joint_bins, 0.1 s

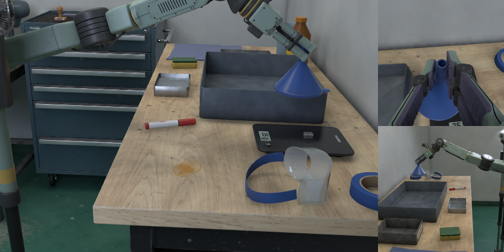R joints 75 104 72 37 112 60 -19, 167 -864 224, -8 -81 -58, -100 9 0, 16. Torso joints 618. Camera -896 -634 439, 93 3 -37, 4 -100 3

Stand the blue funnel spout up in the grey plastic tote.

117 127 128 139 128 129 125 0 128
